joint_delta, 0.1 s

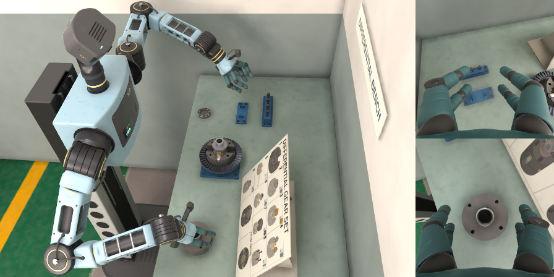R joints -24 43 16 131 -109 86 -138, 346 -253 78, 18 47 -87, 93 -36 0, 112, tips 19 -66 131, 19 66 131, -19 66 131, -19 -66 131. L joints 87 102 -94 132 -111 41 -66, 468 341 206, 69 -18 -70, -26 -97 0, 50, tips 19 33 131, 19 -33 131, -19 -33 131, -19 33 131. Torso joints 726. Base. Camera 576 -836 1223, -16 64 -75, 99 14 -8

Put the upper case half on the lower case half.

R489480461464461458456500t500500500i500500500m500500500r500500500 L500500500500500500500501t500501500m500500500r500500500 B500500500
